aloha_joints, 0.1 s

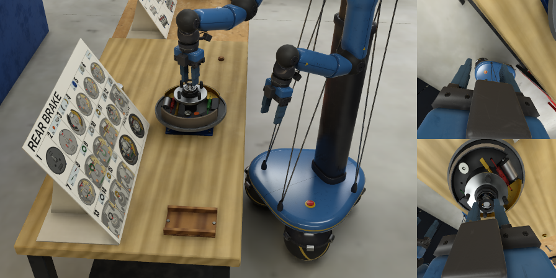R joints -26 46 64 0 -110 -4, 617 45 1040, 0 0 -100, 50 -87 0, 34. L joints 5 -9 127 0 -105 0, 401 244 949, 21 2 -98, 9 -100 0, 65. Torso joints 754. Base. Camera 1225 1487 2038, -33 -70 -63, -90 43 -1
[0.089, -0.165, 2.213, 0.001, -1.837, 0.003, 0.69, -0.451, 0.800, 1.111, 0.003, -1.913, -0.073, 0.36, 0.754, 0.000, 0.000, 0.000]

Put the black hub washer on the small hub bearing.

[0.088, -0.166, 2.214, 0.000, -1.837, 0.004, 0.69, -0.450, 0.799, 1.095, 0.003, -1.894, -0.073, 0.00, 0.754, 0.000, 0.000, 0.000]
